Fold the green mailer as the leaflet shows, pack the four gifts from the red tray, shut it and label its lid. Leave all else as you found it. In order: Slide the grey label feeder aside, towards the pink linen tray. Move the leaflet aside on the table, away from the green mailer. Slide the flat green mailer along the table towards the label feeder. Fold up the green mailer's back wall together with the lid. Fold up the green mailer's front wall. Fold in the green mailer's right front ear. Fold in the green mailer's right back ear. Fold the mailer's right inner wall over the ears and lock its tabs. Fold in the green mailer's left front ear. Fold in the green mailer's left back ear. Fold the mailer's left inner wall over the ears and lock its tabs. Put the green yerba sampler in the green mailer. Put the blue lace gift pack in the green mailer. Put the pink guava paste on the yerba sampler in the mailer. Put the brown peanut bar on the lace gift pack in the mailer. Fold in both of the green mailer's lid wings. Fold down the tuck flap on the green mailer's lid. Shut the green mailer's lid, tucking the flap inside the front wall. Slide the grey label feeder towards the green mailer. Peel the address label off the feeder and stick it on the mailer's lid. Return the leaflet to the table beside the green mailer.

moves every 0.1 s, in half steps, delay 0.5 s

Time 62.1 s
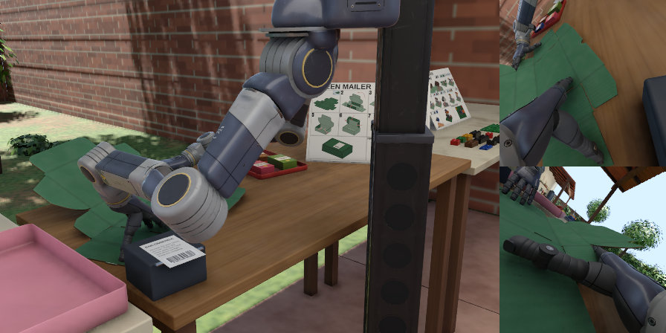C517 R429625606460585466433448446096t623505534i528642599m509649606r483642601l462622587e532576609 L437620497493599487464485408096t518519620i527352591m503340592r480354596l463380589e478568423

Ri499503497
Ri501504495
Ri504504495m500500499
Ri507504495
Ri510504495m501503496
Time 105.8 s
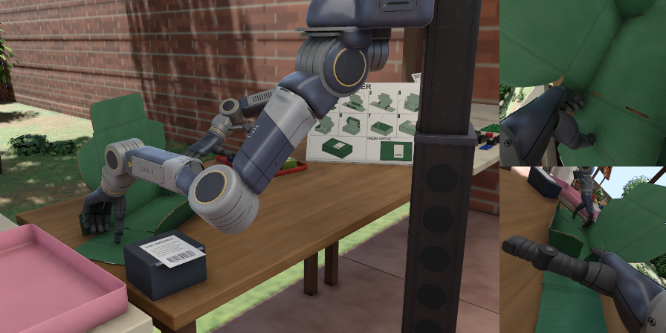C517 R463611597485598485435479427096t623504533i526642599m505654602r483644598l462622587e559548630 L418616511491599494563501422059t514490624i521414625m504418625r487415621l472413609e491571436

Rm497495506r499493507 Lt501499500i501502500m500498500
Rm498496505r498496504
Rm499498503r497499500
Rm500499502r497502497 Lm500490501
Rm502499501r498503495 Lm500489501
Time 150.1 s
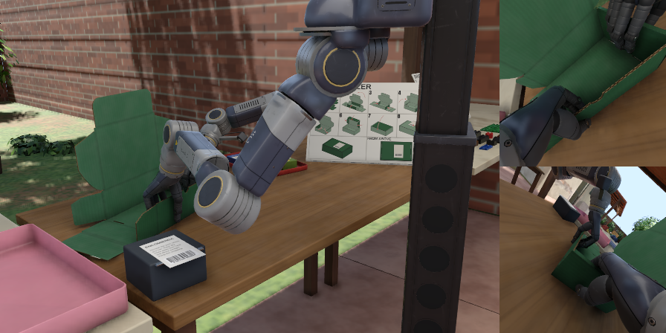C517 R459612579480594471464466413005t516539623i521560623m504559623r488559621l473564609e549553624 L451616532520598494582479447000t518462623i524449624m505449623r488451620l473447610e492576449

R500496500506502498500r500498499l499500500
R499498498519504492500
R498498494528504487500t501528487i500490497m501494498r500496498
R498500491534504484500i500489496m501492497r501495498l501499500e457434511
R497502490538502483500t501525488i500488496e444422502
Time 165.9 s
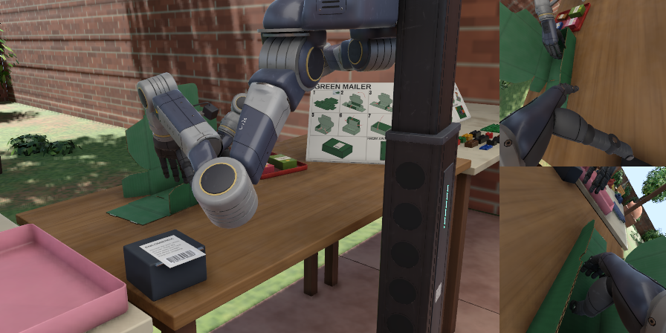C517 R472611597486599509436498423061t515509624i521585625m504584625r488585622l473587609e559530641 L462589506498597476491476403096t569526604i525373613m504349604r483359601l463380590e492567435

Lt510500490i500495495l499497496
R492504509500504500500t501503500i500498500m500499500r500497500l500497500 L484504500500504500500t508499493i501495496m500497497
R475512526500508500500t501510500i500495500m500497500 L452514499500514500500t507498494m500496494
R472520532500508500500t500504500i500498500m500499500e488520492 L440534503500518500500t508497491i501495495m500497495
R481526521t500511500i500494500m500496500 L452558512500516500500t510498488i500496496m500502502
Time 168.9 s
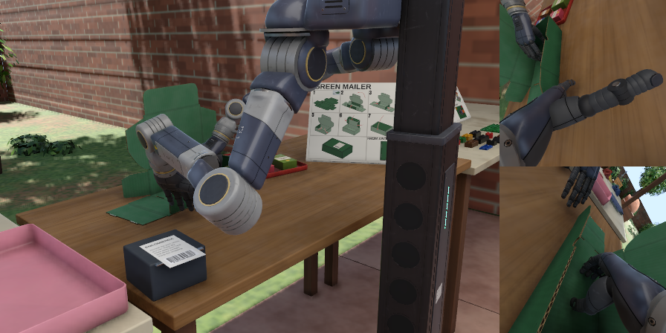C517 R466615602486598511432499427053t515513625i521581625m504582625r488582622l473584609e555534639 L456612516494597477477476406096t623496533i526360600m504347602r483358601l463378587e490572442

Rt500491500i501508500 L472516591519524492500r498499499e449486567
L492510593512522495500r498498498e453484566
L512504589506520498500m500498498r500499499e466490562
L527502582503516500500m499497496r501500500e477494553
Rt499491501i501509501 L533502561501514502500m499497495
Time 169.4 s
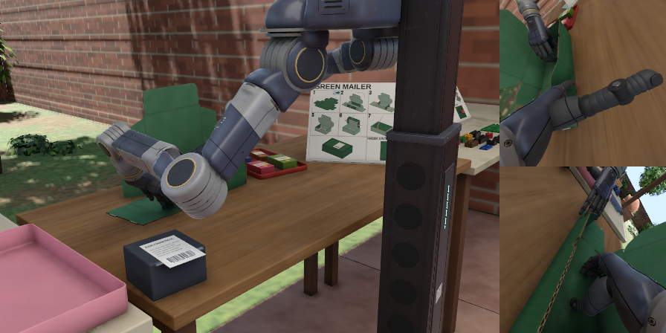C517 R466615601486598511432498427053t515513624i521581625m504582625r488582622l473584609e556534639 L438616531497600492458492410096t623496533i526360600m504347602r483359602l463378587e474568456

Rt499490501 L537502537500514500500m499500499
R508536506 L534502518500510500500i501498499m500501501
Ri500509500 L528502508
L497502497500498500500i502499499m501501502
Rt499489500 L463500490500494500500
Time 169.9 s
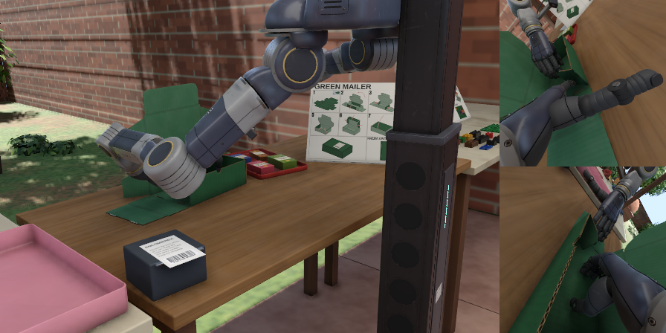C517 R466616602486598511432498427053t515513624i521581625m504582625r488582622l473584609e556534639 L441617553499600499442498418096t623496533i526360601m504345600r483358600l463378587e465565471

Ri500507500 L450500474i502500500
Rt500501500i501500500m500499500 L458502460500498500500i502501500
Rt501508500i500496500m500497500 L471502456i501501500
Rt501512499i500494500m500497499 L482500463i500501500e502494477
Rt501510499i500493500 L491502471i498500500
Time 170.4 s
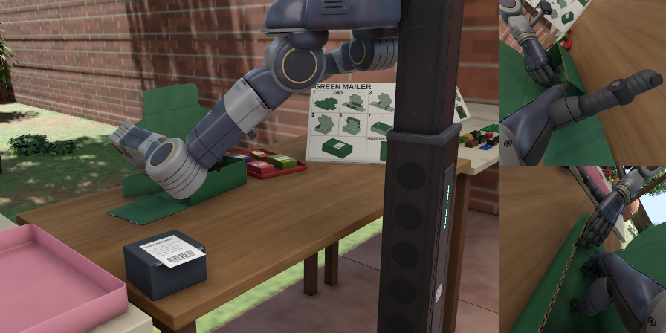C517 R466615601486598511432499427056t515513624i521586626m504582625r488582622l473584609e555534639 L443617554499600499441498419096t623496533i527359600m504346602r483358600l463378587e465566472

Rt501507500i500493500 L496502477
Rt501504500i500494500m500501500 L499504480
Rt500502501i500495500m500502501 L497502481
Rt500501501 L488498476497496500500
L475490471494492502500
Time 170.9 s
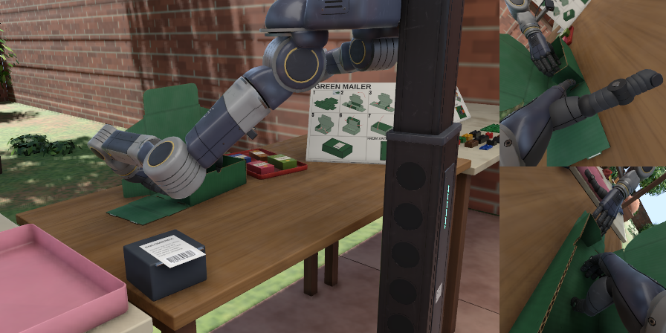C517 R467616602486598511432498427054t515514624i521588625m504579625r488582622l473584609e556534639 L436617544499600499441499419096t623496533i527360600m505347602r483358600l463378587e466565467

Rt501500501i500497500m500501500 L455482465493482504500
L435476463491470505500
L420478473490464503500e479470494
L413484493490462503500e469466513
L420488526490464503500e464466538
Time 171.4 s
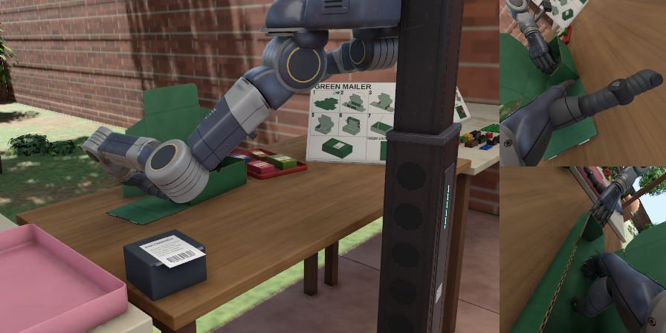C517 R466616602486598511432498427055t515514624i521587625m504580625r488582622l473584609e556534639 L435617537499600498443498418096t623496533i526360600m505347602r483358600l463378587e468565464

L429488555485464504500e461462559
L433488572485466504500e459458579
L433490582485470504500e462452600
L454500594488480502500
L482512606494490502500
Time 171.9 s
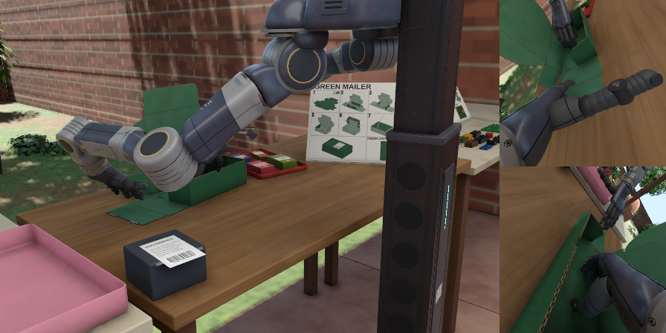C517 R466616601486598511432499427056t515513624i521587625m504581625r488582622l473584609e556534639 L413611532498599488473488404096t623496533i526360600m505347602r483358600l463378587e461557465

L514518591496500501500
L536516558496510501500
L534510528497512503500
L524508513i506500501
Li510501502
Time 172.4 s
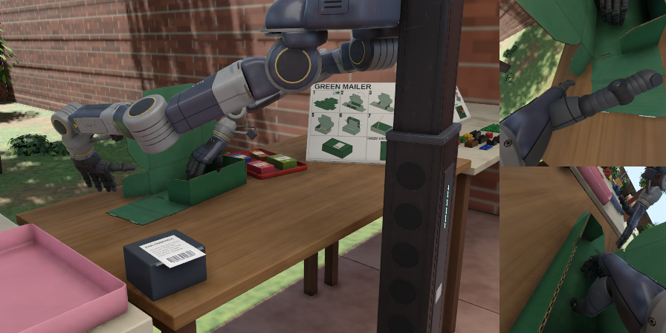C517 R466616601486598511432499427056t515513624i521587625m504581625r488582622l473584609e556534639 L400610554500597477496477403096t623496533i526360600m505347602r483358600l462378587e453546492

Rt500502501i500498501
Rt500504501i500497501 Li511499500
Li511496497
Rt500504500 Li511494495
Rt500504500i500496500m500499500 L517506517494502500500i511496495
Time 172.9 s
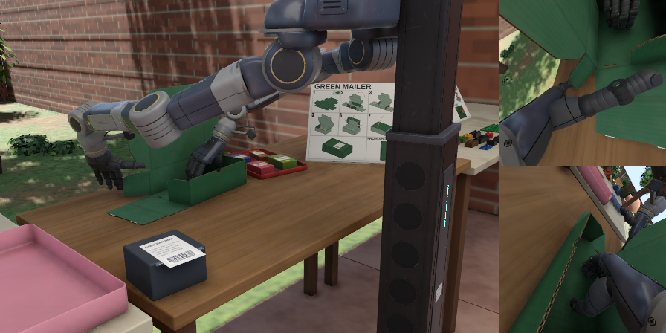C517 R466616601486598511432499427056t515512624i521586625m504581625r488582622l473584609e556534639 L404611561498597475494475403096t623496533i517361601m504347602r483358600l462378587e454547496

L520506530494492500500i511496496
L533504533493494501500i511496495
Rt500503501i500497500 L545502525493500501500i511496495
Rt500502501m500501500 L543504501494512500500i511496495e499506477
Rt500502501 L527504470500522500500i511496495
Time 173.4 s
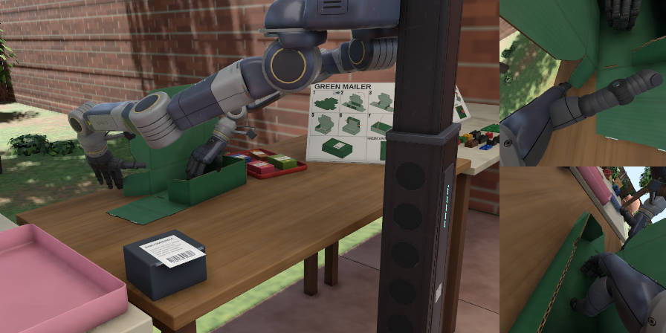C517 R466616601486598511432498427056t515513624i521586625m504581625r488582622l473584609e556534639 L404611562499597475496475403096t623496533i517358599m505347602r483358600l462378587e454547496

Rt501500501 L502510443509534498500i511497495
L481518427517544496500i510498496
Ri500498501 L486522434522546495500i504501501
L507524447523542493500i496503504
L535516473519532495500i492504506
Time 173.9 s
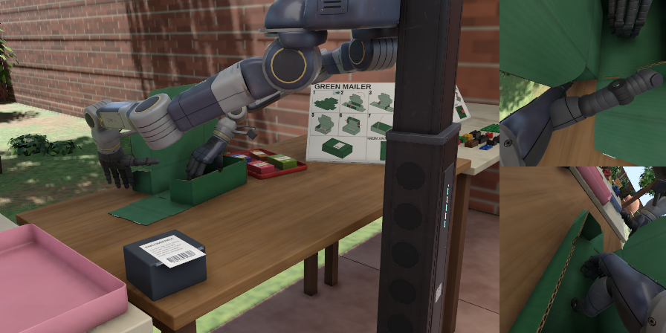C517 R466616602486598511432498427054t514514624i521585625m504581625r488582622l473584609e556534639 L411611565500596472500472404096t623496533i525355595m505346602r483358600l462378587e455548495

L558508501510520497500i493504506
L570502524500504497500i496504504e518524469
L571498537494486500500
L568492540491468502500i500499499
L565488534487454503500i500496495
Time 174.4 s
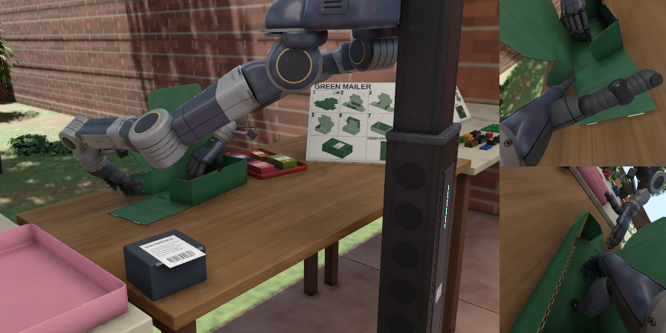C517 R466616602485598511432498427055t513513624i521584625m504581625r488582622l473584609e556535639 L413616549496600492461491408096t623496533i530356596m505347602r483358600l462378587e458556481

L567490535486448502500
L567492543489448499500i500498498
L556494547494456500500i500497497e502506514
L539498543497466500500
L519500531497478500500i500499499
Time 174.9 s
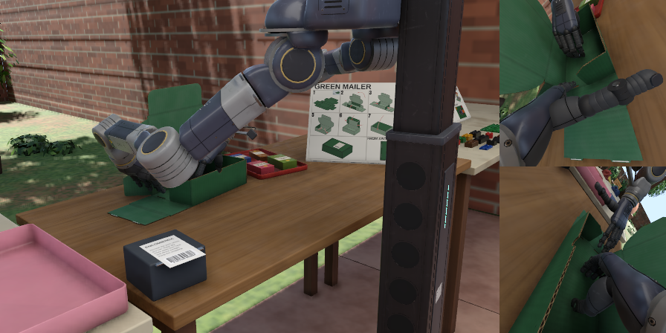C517 R466616602485598511432498427055t513513624i520584625m504581625r488582622l473584609e556535639 L431614556497599487479486403096t623496533i526359600m505347602r483358600l462378587e463563473

L503502519
L477502491502512499500l498500500
L455504459504532499500l496500499
L438508445507544499500l494500499
Rt502501501 L433512452509550498500l500499500
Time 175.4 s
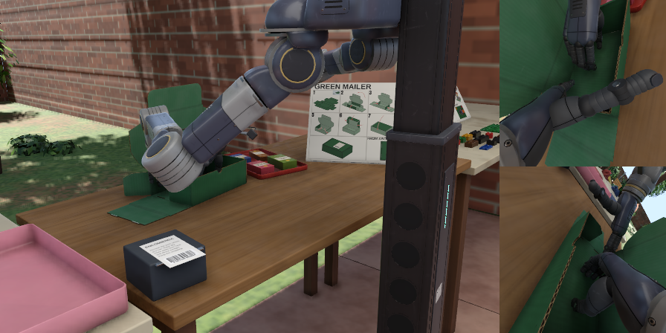C517 R466616602485598511432498427055t513513624i520585625m504581625r488582622l473584609e556535639 L445613566503598480514480403096t623496533i526357598m505347602r483358600l463379587e463564477

L440510467509542498500l503499500
L454506479509532498500
Rt503502500 L463506487507526499500
Ri501498500 L468506490504520499500l501500499
L472506492502516499500l500499499
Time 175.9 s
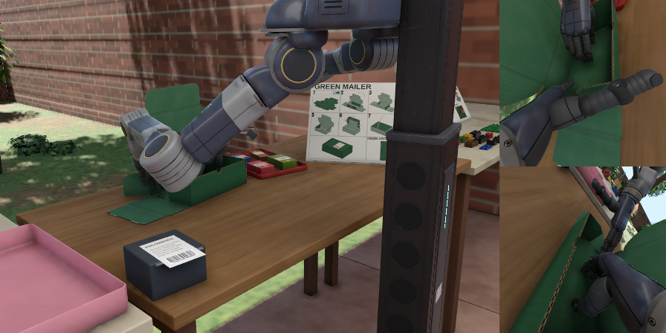C517 R466616602485598511432498427055t512513624i520585625m504581625r488582622l473584609e556535639 L433614557498599485486485402096t623496533i526357598m505347602r483358601l459379587e463563473

Ri501498500 L475504489500514500500l500498498
Rt503501501i501499500 L474492475498512501500l499497497e487480500
L470478458497512503500l500499499e486474486
Rt503500501 L467464433487514506500e485466476
L466458413475516513500l500501501e484460469
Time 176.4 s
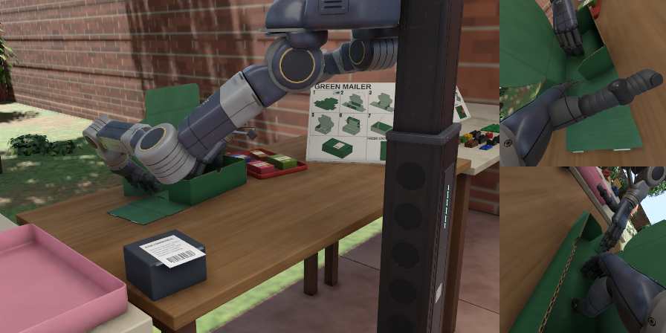C517 R466616602485598511432497427055t512513623i520585625m504581625r488582622l473584609e556535639 L423615554497600491464491407096t623496533i526357598m505347602r483358601l463379588e461560476

L469454414463516521500e483454470
L475452424457514526500e482452476
L478460440454510529500l500501501e484454487
L480474454454508529500e484458500
L483486467458506528500
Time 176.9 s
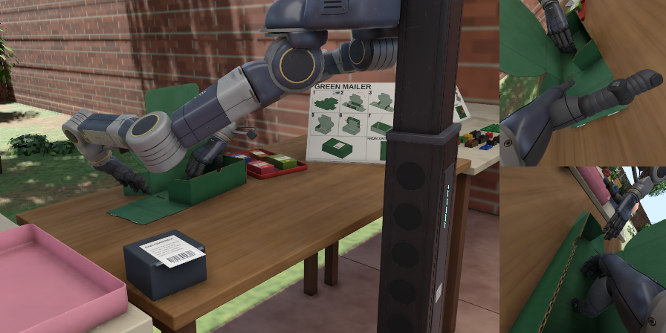C517 R466616602485598511432498427055t512513623i520585625m504581625r488582622l473584609e556535639 L414608538490598483452480415096t623496533i526357598m505347602r483358601l462377586e456552473

L488494479465504524500
L494500490479502515500
L497502497490500506500
hold
hold
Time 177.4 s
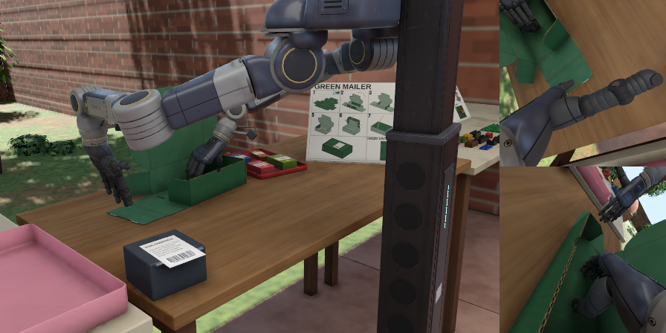C517 R466616602485598511432498427055t512513623i520585625m504581625r488582622l473584609e556535639 L407599522465580451454440435096t623496533i526357598m505347602r483358601l462378587e453542469

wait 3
L501502502
hold
hold
L495492510513490494500
L490484519528478490500
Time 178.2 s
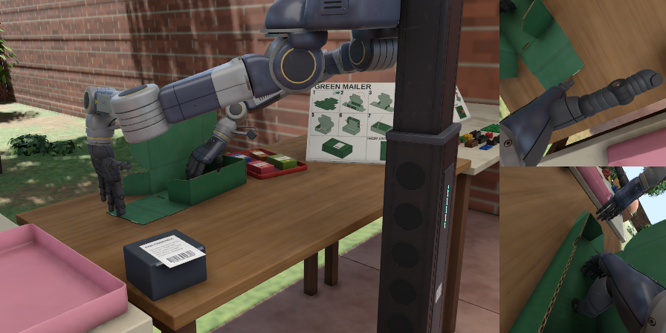C517 R466616602485598511432498427055t512513623i520585625m504581625r488582622l473584609e556535639 L406598519458568441460427444096t623496533i526357598m505347602r483358601l463378587e452539472

L488482529537470485500
L491484539541468484500
L494488552541466484500
L496492566538466483500e501512517
L500502589534466484500e498512535
L503510610530466485500e500516552
L510514620520468486500e498508569
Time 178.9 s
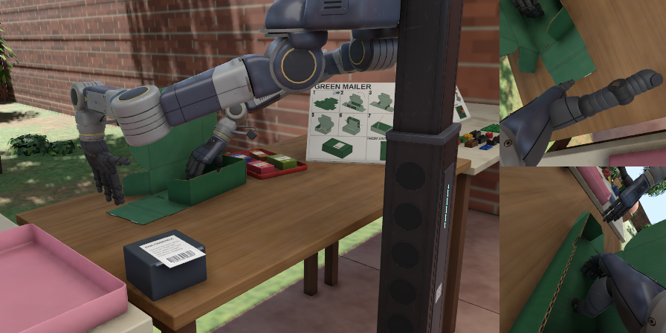C517 R466616602485598511432498427055t512513623i520585625m504581625r488582622l473584609e556535639 L404596524474583452466445424096t623496533i526357598m505347602r483358601l463378587e452541471

L513516620511472488500
L518528608504478492500
L521544587498482494500
L518552553496490498500
L512550521496498501500
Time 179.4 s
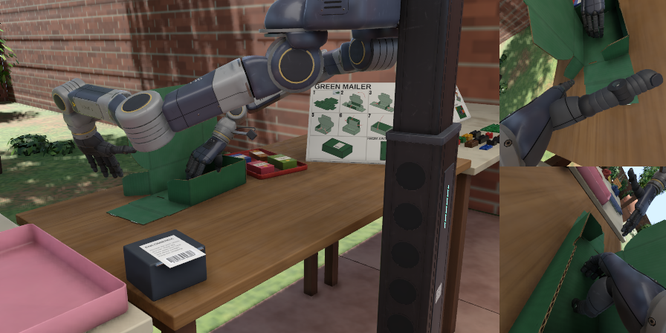C517 R466616602485598511432498427055t512513623i520585625m504581625r488582622l473584609e556535639 L405596544497597475486475404096t623496533i526357598m505347602r483358601l463378587e452544478

L505538488495510504500
L503526463496520508500
L495520444501530510500
L490522435504538507500i501499498e501514455
L493526433514540504500i501497496e503518448
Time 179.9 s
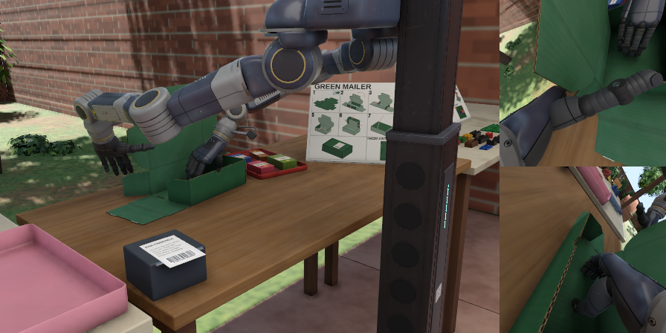C517 R466616602485598511432498427055t512513623i520585625m504581625r488582622l473584609e556535639 L410605570510597479503478402096t623496533i526357598m505347602r483358601l462378587e454546498

L502526438524540498500i501496495
L527520454522536495500i501496495
L550510479515528496500i501496495
L567502511506512498500
L575498536499494498500i502499499
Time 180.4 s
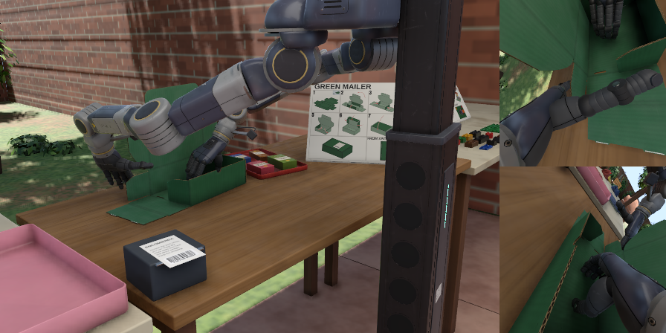C517 R466616602485598511432498427055t512513623i520585625m504581625r488582622l473584609e556535639 L409613558497598479480479404096t623496533i526357598m505347602r483358601l462378587e455551488

L572494539493472501500i503500500
L568490531487454503500i502502503e518520469
L568488534484448503500i499504505m500499498e511512483
L569488544486448502500i498504505m501498497e505508503
L560492549492454499500i498504504m501496495e504510517
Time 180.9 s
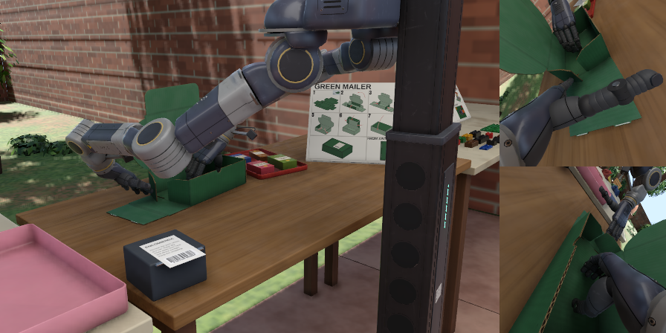C517 R466616602485598511432498427055t512513623i520585625m504581625r488582622l473584609e556535639 L419616551497600494458493409096t623496533i526353593m505347602r483358601l462378587e460559478

L547498547497462500500i499503503m501495494e504510520
L527500538499474498500m501496496
L503500526499488498500m500499499
L477500491500510500500m499502503
L457504458503530500500m497503504r499499499
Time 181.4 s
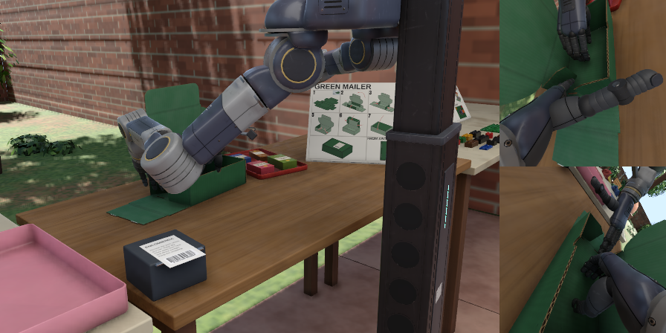C517 R466616602485598511432498427055t512513623i520585625m504581625r488582622l473584609e556535639 L440613561500598481501481402096t623496533i527357598m504348603r483358601l462378587e464565474

L441508445507544499500r497498498
L433510449510548499500m499501501r497498498
L439508462509542498500m499499498r499499499
L451508476509536498500m500496494r501501501
L460506487507528499500m500499498
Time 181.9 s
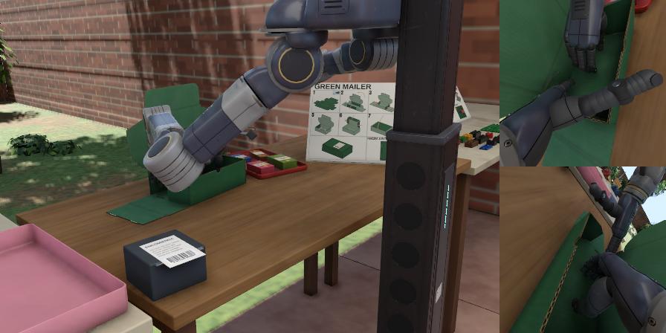C517 R466616602485598511432498427055t512513623i519585625m504581625r488582622l473584609e556535639 L443613567502598480512480403096t623496533i526360600m505345600r484359602l462378587e464565477

L468506490504520499500
L474504491502516499500
L476502487502512499500m500501501
L474490472500512500500e487480498
L470476455495514504500
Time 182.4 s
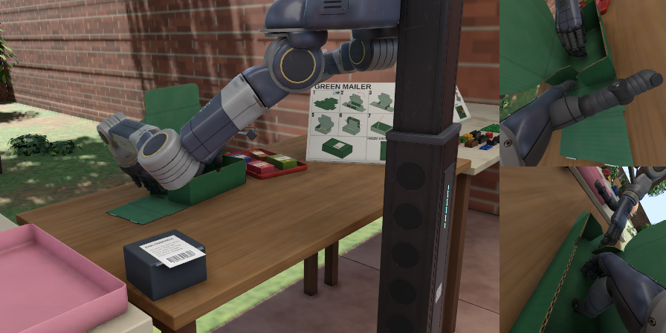C517 R466616602485598511432498427055t512513623i519585625m504581625r488582622l473584609e556535639 L428615555497599489473488404096t623496533i526360600m504347602r482357600l462378587e462562474

L466464429484516509500
L465456412472516513500
L469452414461514522500
L476452426455512527500e481446474
L479462441451510528500
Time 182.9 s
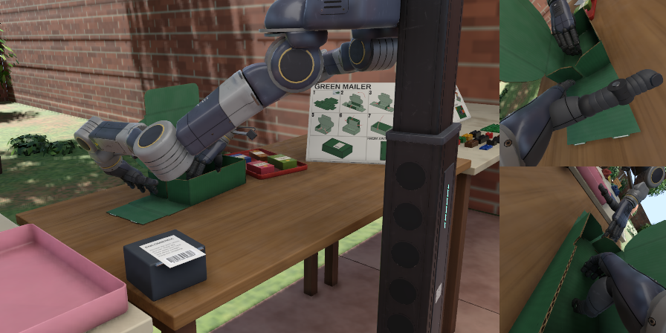C517 R466616602485598511432498427055t512513623i519585625m504581625r488582622l473584609e556535639 L419614549496600491458490410096t623496533i526360600m504347601r483358601l462378587e458557476

L480476454454508529500
L484488469459506526500
L489496481467504523500
L494500492480502514500
L499502498491500505500
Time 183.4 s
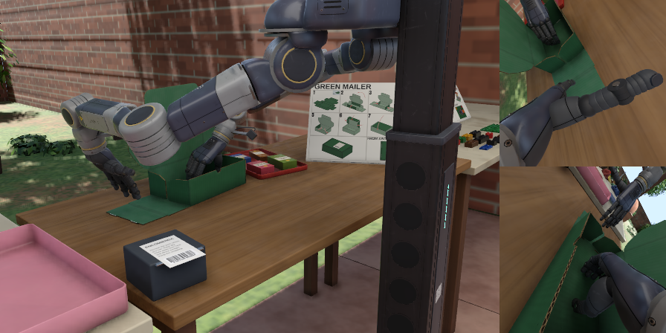C517 R466616602485598511432498427055t512513623i519585625m504581625r488582622l473584609e556535639 L410601526475589463451455425096t623496533i526360600m504347601r483358601l462378587e454544469

hold
hold
hold
L500512506
L499524508
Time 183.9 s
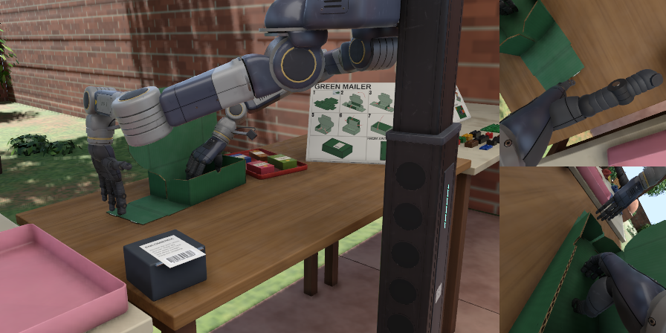C517 R466616602485598511432498427055t512513623i519585625m504581625r488582622l473584609e556535639 L406598519458568441460427444096t623496533i526360600m504347601r483358601l462378587e452540472

L503524510
L505518509
L505512509503500497500
L505514506508500494500m500501502
L500520497517498489500m500501502e506510482
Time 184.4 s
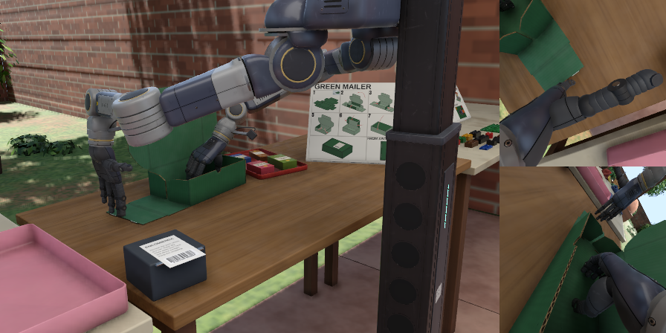C517 R466616602485598511432498427055t512513623i519585625m504581625r488582622l473584609e556535639 L406601519458568440460427445096t623496533i526360600m504347601r483358601l462378587e452542473

L494528490523498483500m501501502e509514474
L490532485526498481500m501497498
L493534485526496481500m501494493
L496536485526494481500m501490487
L500534487527494482500m500496494
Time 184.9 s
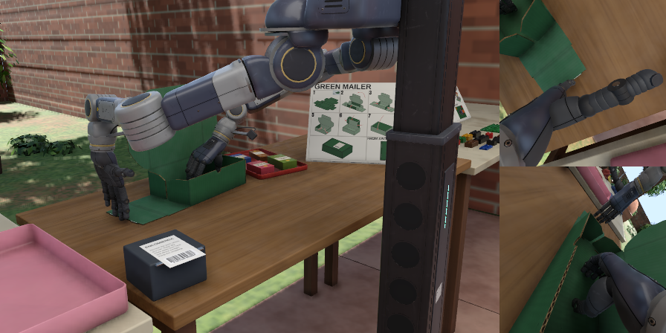C517 R466616602485598511432498427055t512513623i519585625m504581625r488582622l473584609e556535639 L407604520462575446457434439096t623496533i526360600m504351607r483358601l462378587e453544471

L502536490527492482500m500495494
L506536495527490482500m500495494
L507536496527490482500m499495494
L511536501528490484500
L515532503527490485500m499496494
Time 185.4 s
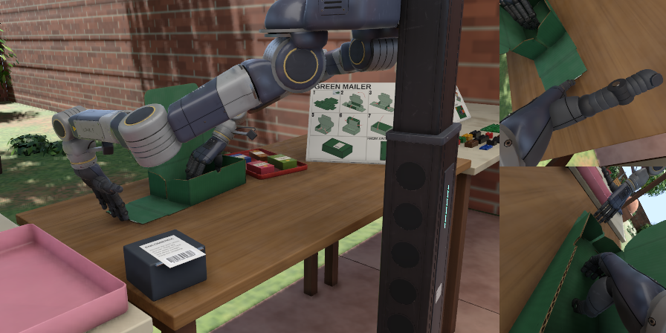C517 R466616602485598511432498427055t512513623i519585625m504581625r488582622l473584609e556535639 L406611517477591465451458423096t623496533i526360600m505349605r483358601l462378587e456549466

L514526501528488487500m500496494
L517520504528486487500m501496494
L519512507525486489500m501496494e521522488
L517494511518492493500m502496494e516512484
L513474515510496497500m502496494
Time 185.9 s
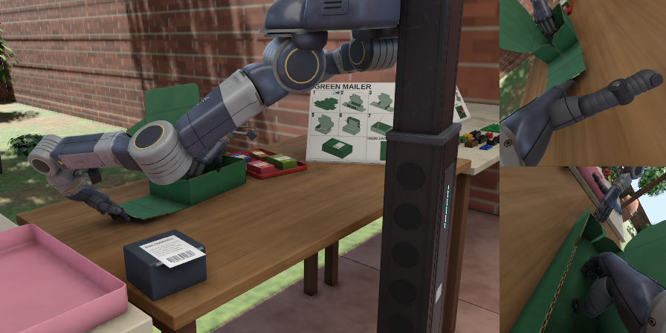C517 R466616602485598511432498427055t512513623i519585625m504581625r488582622l473584609e556535639 L408621516495600491454490412096t623496533i526360600m504345601r483358601l462378587e461556464

L511450519506500498500
L512432524506504498500
L516430531507506496500m500496494
L521436540509508495500m498496494
L525444552510512494500m497496494
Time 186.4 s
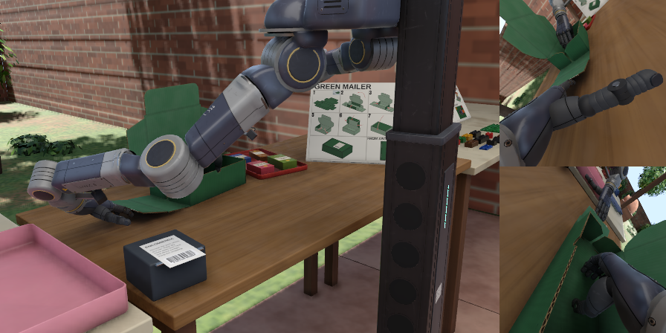C517 R466616602485598511432498427055t512513623i519585625m504581625r488582622l473584609e556535639 L413621519505599514464514408096t623496533i526360600m505345600r483358601l462378587e467563461

L531452558513512494500m497496494e490494513
L536464564513510494500m498496494e494500515
L540474569510510494500m500496494e497506521
L542482572508508494500m502496494e498510525
L542488569506508498500m504496494e499512524
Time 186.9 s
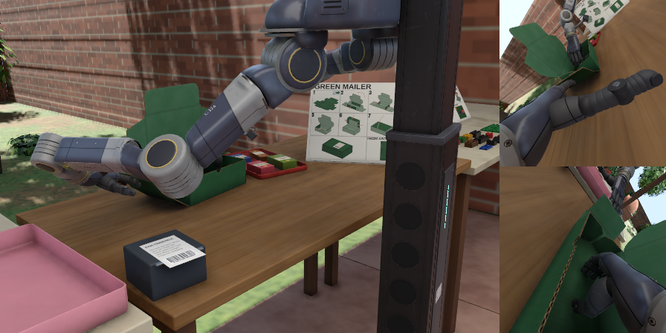C517 R466616602485598511432498427055t512513623i519585625m504581625r488582622l473584609e556535639 L418604528510597520459522412096t623496533i526360600m504344600r483358601l462378587e466562461

L536496558503506500500m505496494e500510521
L527502545500504500500m505496494
L524508537500504500500m503496494
L524510535498504501500m500499498
L523512533497504503500m496501502
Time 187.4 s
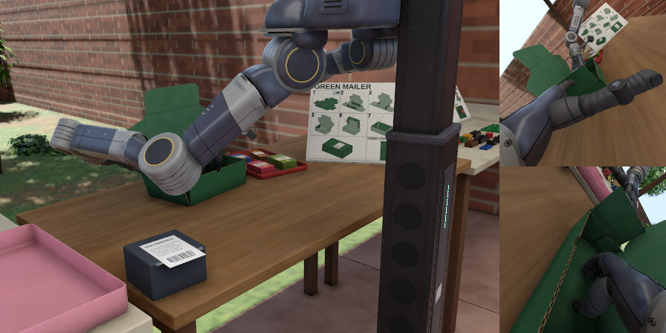C517 R466616602485598511432498427055t512513623i519585625m504581625r488582622l473584609e556535639 L429597546516595527452532418096t623496533i526360600m504342597r483358601l462378587e465563466

L520512530497502503500m494503504
L511510519496502501500m492503504
L503506510m492505506
Lm495509511
L500502503m500511513
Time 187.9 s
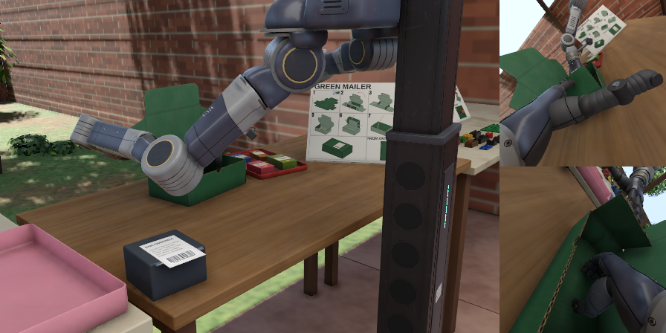C517 R466616602485598511432498427055t512513623i519585625m504581625r488582622l473584609e556535639 L436598556516595526449531420096t623496533i526360600m506340593r483358601l462378587e465565471

Lm505511512
Lm511510510
Lm512506506
L501502502498500501500m512501501
L501502502m508495494
